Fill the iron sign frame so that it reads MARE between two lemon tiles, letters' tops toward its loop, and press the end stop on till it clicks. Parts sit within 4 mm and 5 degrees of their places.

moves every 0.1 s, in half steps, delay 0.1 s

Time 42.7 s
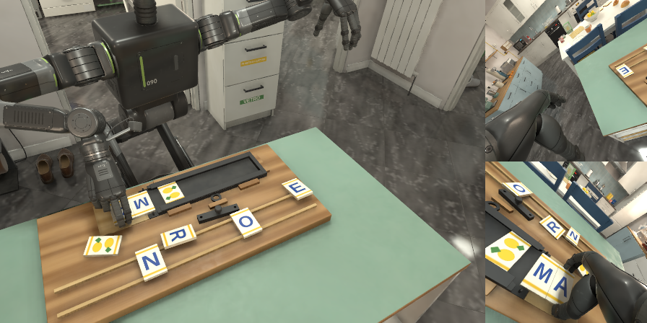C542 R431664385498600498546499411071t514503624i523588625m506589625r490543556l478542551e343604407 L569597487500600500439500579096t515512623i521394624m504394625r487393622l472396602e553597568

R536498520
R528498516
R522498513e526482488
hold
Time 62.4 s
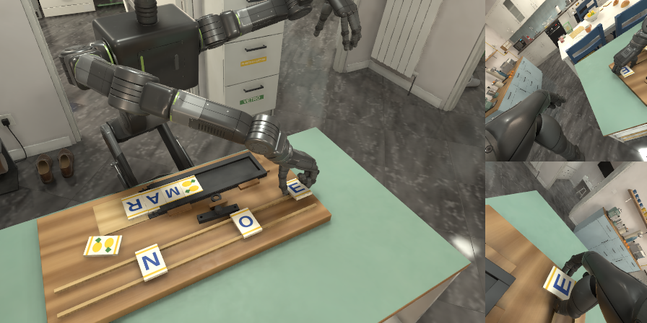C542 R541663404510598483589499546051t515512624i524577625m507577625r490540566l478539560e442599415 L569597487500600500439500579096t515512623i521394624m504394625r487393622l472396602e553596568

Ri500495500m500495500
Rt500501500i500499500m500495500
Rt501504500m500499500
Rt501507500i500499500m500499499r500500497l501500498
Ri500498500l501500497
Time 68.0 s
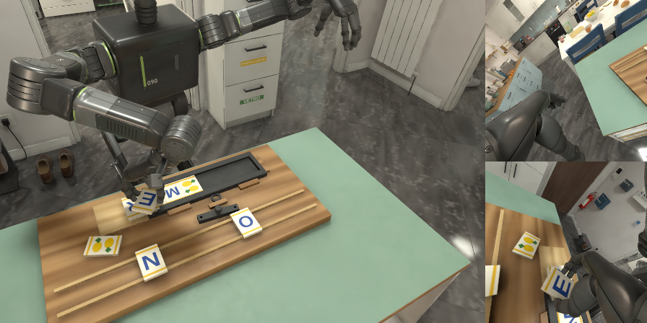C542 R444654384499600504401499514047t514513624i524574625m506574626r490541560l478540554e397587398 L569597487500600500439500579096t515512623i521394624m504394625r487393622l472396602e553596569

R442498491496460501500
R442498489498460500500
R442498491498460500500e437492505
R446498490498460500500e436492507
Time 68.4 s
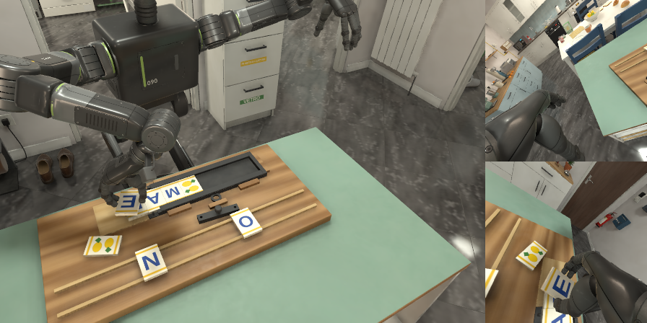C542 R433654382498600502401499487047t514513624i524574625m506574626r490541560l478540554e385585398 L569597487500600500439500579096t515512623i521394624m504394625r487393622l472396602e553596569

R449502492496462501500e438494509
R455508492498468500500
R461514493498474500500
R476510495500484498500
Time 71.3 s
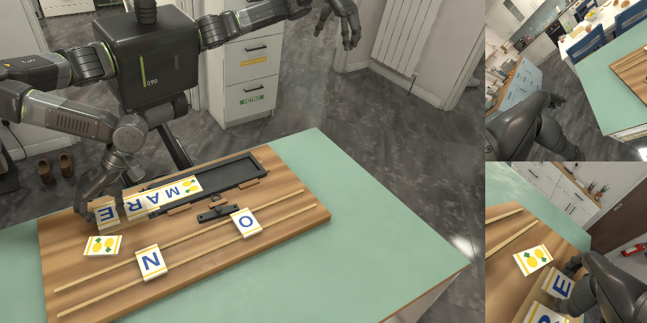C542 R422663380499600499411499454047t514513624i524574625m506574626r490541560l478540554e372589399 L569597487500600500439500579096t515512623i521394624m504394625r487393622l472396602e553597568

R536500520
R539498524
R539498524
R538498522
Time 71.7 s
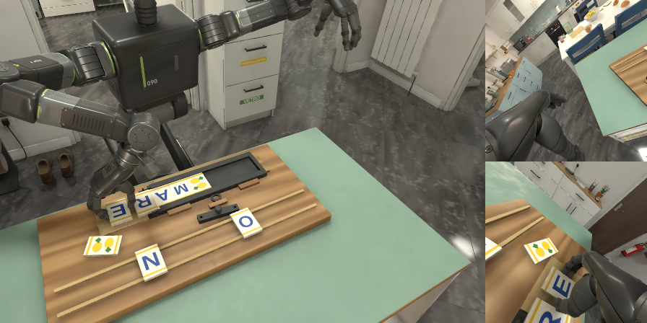C542 R429663384499600499412499453046t515513624i524574625m506574626r490541560l478540554e380588398 L569597487500600500439500579096t515512623i521394624m504394625r487393622l472396602e553597568

R538498522t499506500m501496499
R538498522
R531498519e537492501
R524498515
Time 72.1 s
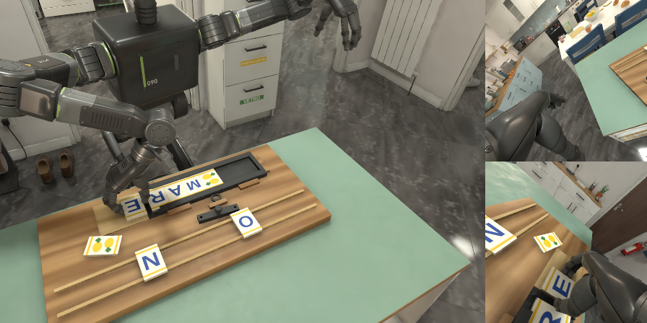C542 R437663388499600499412499453046t514513625i524574625m507574626r490541560l478540554e388588397 L569597487500600500439500579096t515512623i521394624m504394625r487393622l472396602e553596568

R513498509
hold
hold
hold
Rt500503499i500499500m500498499
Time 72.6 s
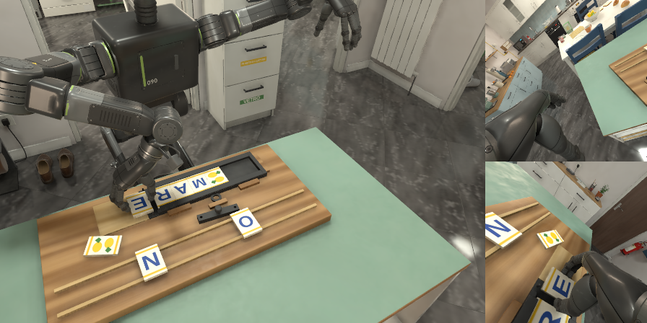C542 R439663389499600500412499453046t514513625i524574625m507574626r490541560l478540554e390587398 L569597487500600500439500579096t515512623i521394624m504394625r487393622l472396602e553596569

R500498500t500501500i500501500m500500501
Rt500499500m500501500
Rt500498500i500502500m500502500
Rt500497500i500502500m500502499
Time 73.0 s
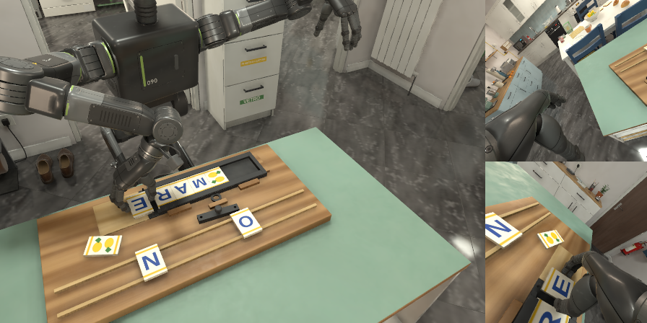C542 R439663389499600500412499453048t514512625i524575625m507576626r490541560l478540554e390587397 L569597487500600500439500579096t515512623i521394624m504394625r487393622l472396602e553596569

Rt500496500i500503500m500503500
Rt501490500i500510500m500511500r500500502l500500502
Rt501484499i500515500m500515500r500499504l500499504
Rt502479498i500517500m499517499r500499505
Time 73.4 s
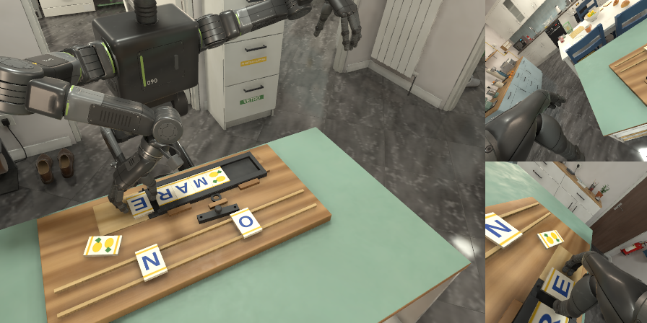C542 R439663389499600500412499453067t514504625i524585625m507586626r490541562l478540556e390587398 L569597487500600500439500579096t515512623i521394624m504394625r487393622l472396602e553596569

Rt502481498r500499503
Rt501486498m499505500r500500502l501500502
Rt501493498m500501500
Rt500498499r500500501
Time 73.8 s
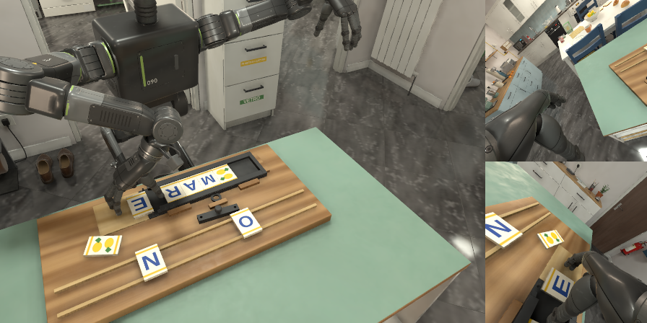C542 R439663389499600499412499453095t516486623i524596625m506597625r490540565l479539559e390587398 L569597487500600500439500579096t515512623i521394624m504394625r487393622l472396602e553596569

Rt500501500l500500501
R498494500t500503501
R498486500t499506502
R495472495500502500500t499508502
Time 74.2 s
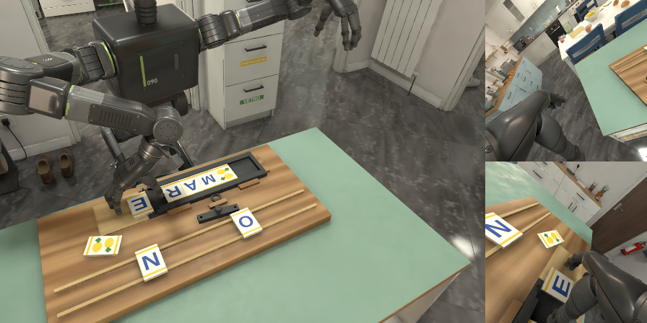C542 R439662389499600499412499453093t516489623i524596625m506596625r491540566l479539560e390587398 L569597487500600500439500579096t515512623i521394624m504394625r487393622l472396602e553596569

R490458486500506500500t499508501
R482454467500514500500
R472464443502524500500
R463480423502532500500
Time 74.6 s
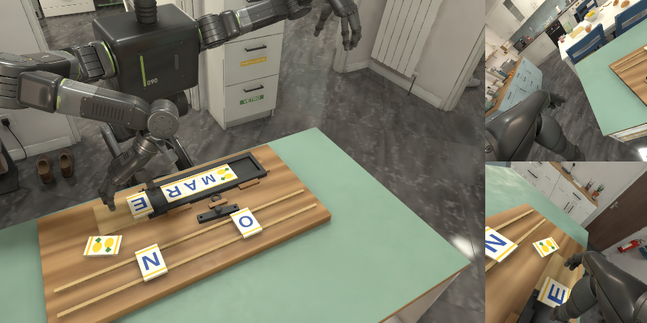C542 R436655383499600500408499461085t515497624i524596625m506596625r491540566l479539560e386585398 L569597488500600500439500579096t515512623i521394624m504394625r487393622l472396602e553596569

R460492413502536500500
R461500415502536500500
R463506423502534501500e501514496
R468512438500528502500e511512495
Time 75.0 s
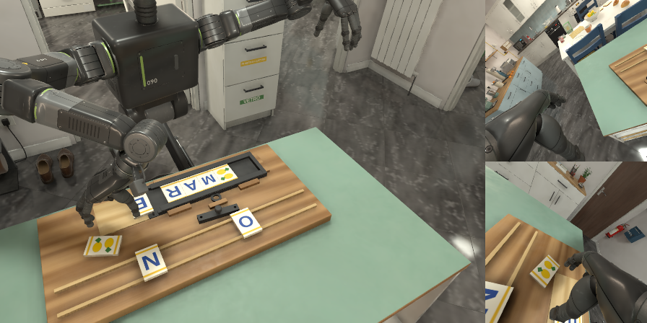C542 R429655367499600503401499484085t515497624i524596625m506596625r491540566l479539560e385588397 L569597487500600500439500579096t515512623i521394624m504394625r487393622l472396602e553596569

R477516454500520500500
R485520471498512500500
R490518484498508500500
R494516493
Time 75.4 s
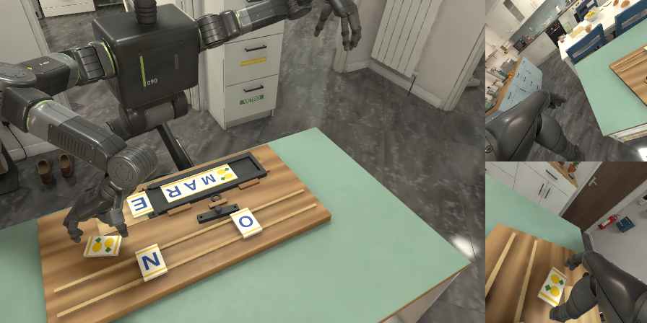C542 R426658360499600503400499495085t515497624i524596625m506596625r491540566l479539560e386590396 L569597487500600500439500579096t515512623i521394624m504394625r487393622l472396602e553596569

R498510499
R498506500500500498500
R498502500
hold
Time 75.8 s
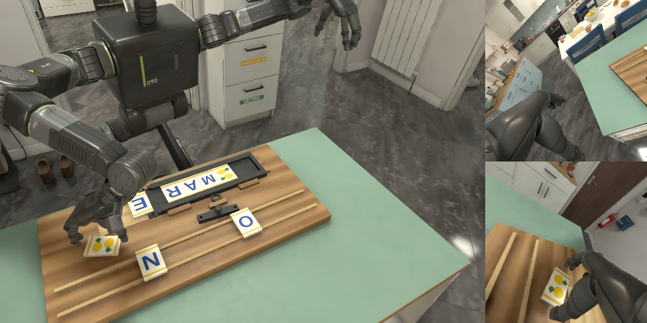C542 R426660359499600503400499496085t515497624i524596625m506596625r491540566l479539560e386591396 L569597487500600500439500579096t515512623i521394624m504394625r487393622l472396602e553596569

hold
R498504500
R498512500
R498518500
R498518500500502500500
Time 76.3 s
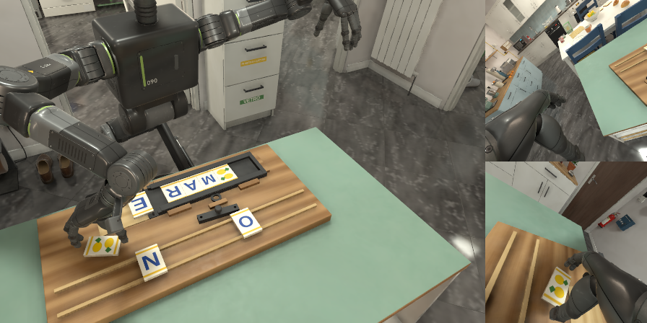C542 R426662359499600503400499496085t515497624i524596625m506596625r491540566l479539560e387592396 L569597487500600500439500579096t515512623i521394624m504394625r487393622l472396602e553596569

R498516500
R498514500
hold
hold
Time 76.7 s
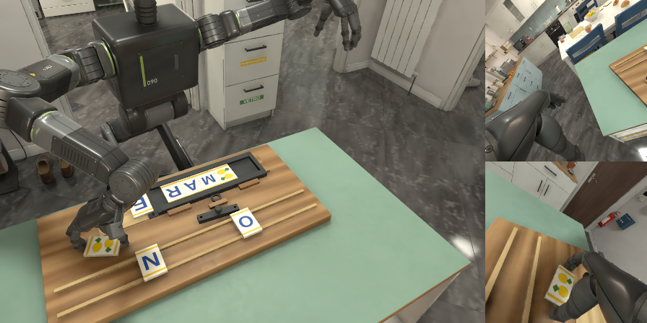C542 R426665359499600503400499496085t515497624i524596625m506596625r491540566l479539560e387594395 L569597487500600500439500579096t515512623i521394624m504394625r487393622l472396602e553596569

hold
Rt500503500i500497500m500497500
Rt500506500i500495500m500494500
Ri500495500
Rt500507500i500495500
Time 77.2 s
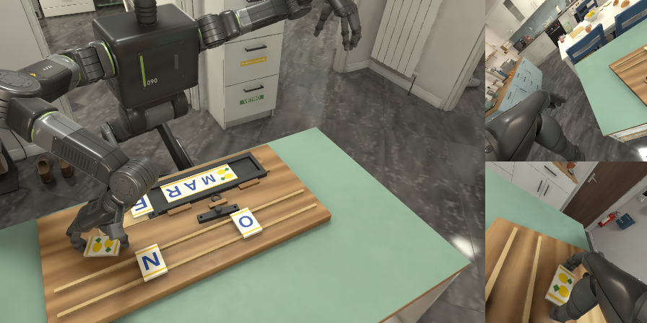C542 R426665359499600503400499496079t515499624i524593625m506593625r491540566l479539560e387594395 L569597487500600500439500579096t515512623i521394624m504394625r487393622l472396602e553596569

Rt500507500i500494500m500494500
Rt500507500i500494500
Rt500507500i500494500m500495500
Rt500502500i500498500m500500501
Rt501507501i500497501m500498501l500500499
Rt501512501i499495501m500495500r500500498l500500497
Rr500500497l501500497
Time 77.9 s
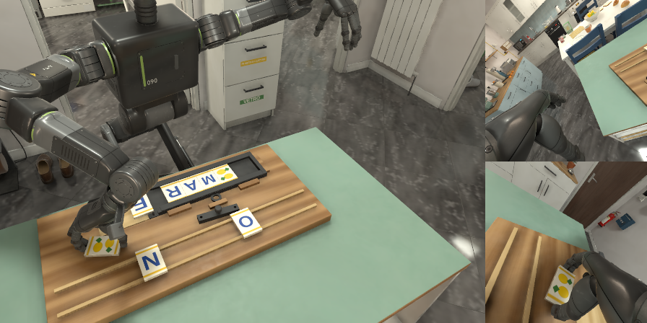C542 R426665359499600502400499496072t515503624i524589626m506590625r491540565l479539559e387594395 L569597487500600500439500579096t515512623i521394624m504394625r487393622l472396602e553596569

R498494500i499494500
R497482503500496500500r500500497l501501497
R498466509500482500500r500500497
R498456519500462500500
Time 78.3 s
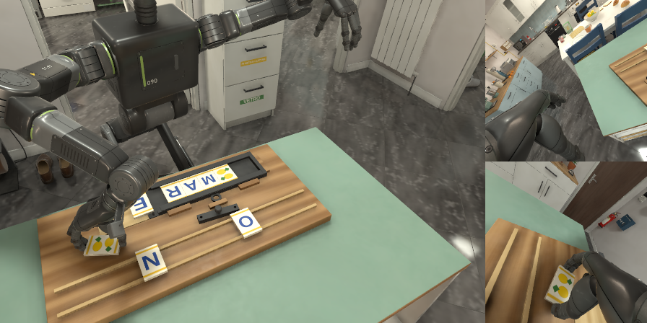C542 R426662360499600503400499492071t515504624i524589625m506590625r491540561l479540555e386592396 L569597487500600500439500579096t515512623i521394624m504394625r487393622l472396602e553596569

R501462529500438500500r499500497l500500498
R502476534500420500500
R501490539500408500500e436482515
R501494539500406500500t500510500r500501498l500501498e434486518
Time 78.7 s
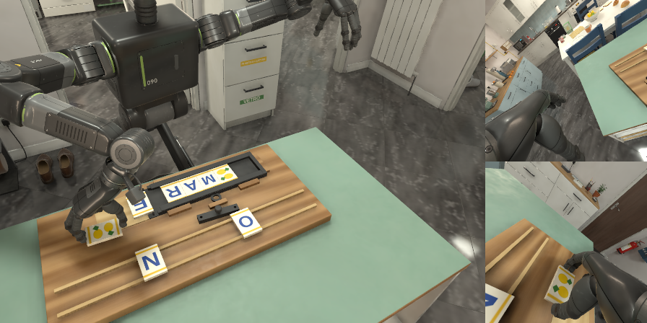C542 R426657366498600502416499446071t515504624i524589625m506590625r490540559l479540553e376587398 L569597488500600500439500579096t515512623i521394624m504394625r487393622l472396602e553596569

R501498539500406500500
R502498541500406500500e415524516
R500500541500406500500e405556515
R499498539500406500500i500495500r500502499l500501499e402562522
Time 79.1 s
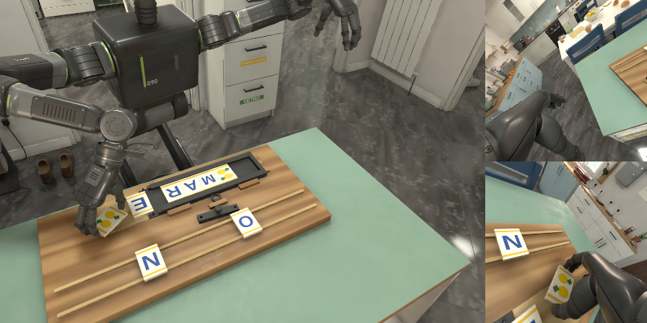C542 R427657373497600500465499406071t515504624i524589625m506589625r490540557l479541551e360591402 L569597487500600500439500579096t515512623i521394624m504394625r487393622l472396602e553597568

R499500537500408500500e405552531
R501502539500410500500
R502506533500424500500
R502510526500438500500
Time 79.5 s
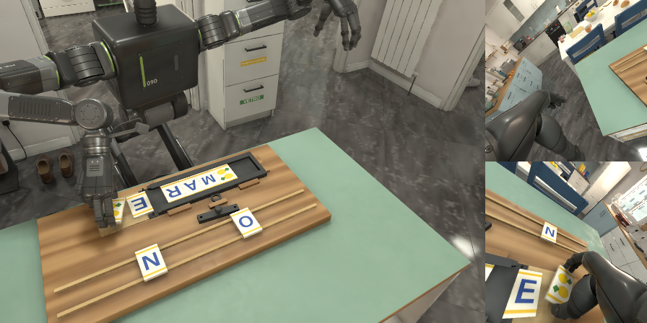C542 R427658380497600498524499403071t515504624i524589625m506590625r490542556l478542551e343601408 L569597487500600500439500579096t515512623i521394624m504394625r487393622l472396602e553597568

R500514516501460498500
R498514511501474498500
R499512506502486500500
R499508504500492500500
